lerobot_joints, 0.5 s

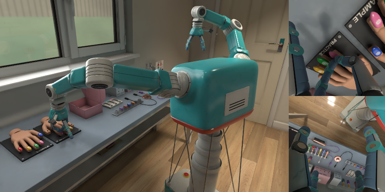R joints 126 68 -68 109 133 -106 -12, 328 -186 372, 0 0 -100, 0 100 0, 126, tips 0 -73 123, 72 0 123, 0 72 123, -72 0 123. L joints 55 111 -79 85 114 -56 -89, 351 693 48, 13 5 -99, -31 95 0, 0, tips 0 4 121, 93 0 111, 0 -7 122, -88 0 115. Torso joints 300. Base. Camera -557 834 560, 76 -53 -37, -57 -82 0
{"right_j1.pos": 126.4, "right_j2.pos": 67.8, "right_j3.pos": -68.3, "right_j4.pos": 108.7, "right_j5.pos": 133.3, "right_j6.pos": -106.3, "right_j7.pos": -12.2, "right_grip.pos": 100, "right_thumb_x.pos": 0.0, "right_thumb_y.pos": -72.6, "right_thumb_z.pos": 123.2, "right_index_x.pos": 72.4, "right_index_y.pos": 0.0, "right_index_z.pos": 123.3, "right_middle_x.pos": 0.0, "right_middle_y.pos": 72.4, "right_middle_z.pos": 123.3, "right_ring_x.pos": -72.4, "right_ring_y.pos": 0.0, "right_ring_z.pos": 123.3, "left_j1.pos": 54.8, "left_j2.pos": 110.9, "left_j3.pos": -79.3, "left_j4.pos": 84.9, "left_j5.pos": 114.1, "left_j6.pos": -56.2, "left_j7.pos": -88.8, "left_grip.pos": 0, "left_thumb_x.pos": 0.0, "left_thumb_y.pos": 3.7, "left_thumb_z.pos": 120.8, "left_index_x.pos": 93.2, "left_index_y.pos": 0.0, "left_index_z.pos": 111.3, "left_middle_x.pos": 0.0, "left_middle_y.pos": -7.2, "left_middle_z.pos": 122.1, "left_ring_x.pos": -87.8, "left_ring_y.pos": 0.0, "left_ring_z.pos": 115.5, "t1.pos": 299.6, "forward.pos": 0.0, "left.pos": 0.0, "turn_left.pos": 0.0}

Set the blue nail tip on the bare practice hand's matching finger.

{"right_j1.pos": 126.4, "right_j2.pos": 67.8, "right_j3.pos": -68.3, "right_j4.pos": 108.7, "right_j5.pos": 133.3, "right_j6.pos": -106.3, "right_j7.pos": -12.2, "right_grip.pos": 100, "right_thumb_x.pos": 0.0, "right_thumb_y.pos": -72.5, "right_thumb_z.pos": 123.2, "right_index_x.pos": 72.3, "right_index_y.pos": 0.0, "right_index_z.pos": 123.3, "right_middle_x.pos": 0.0, "right_middle_y.pos": 72.3, "right_middle_z.pos": 123.3, "right_ring_x.pos": -72.3, "right_ring_y.pos": 0.0, "right_ring_z.pos": 123.3, "left_j1.pos": 55.6, "left_j2.pos": 112.4, "left_j3.pos": -77.8, "left_j4.pos": 86.0, "left_j5.pos": 113.7, "left_j6.pos": -58.6, "left_j7.pos": -88.0, "left_grip.pos": 20, "left_thumb_x.pos": 0.0, "left_thumb_y.pos": 19.0, "left_thumb_z.pos": 122.8, "left_index_x.pos": 96.0, "left_index_y.pos": 0.0, "left_index_z.pos": 108.5, "left_middle_x.pos": 0.0, "left_middle_y.pos": -18.9, "left_middle_z.pos": 123.2, "left_ring_x.pos": -95.9, "left_ring_y.pos": 0.0, "left_ring_z.pos": 108.7, "t1.pos": 299.8, "forward.pos": 0.0, "left.pos": 0.0, "turn_left.pos": 0.0}
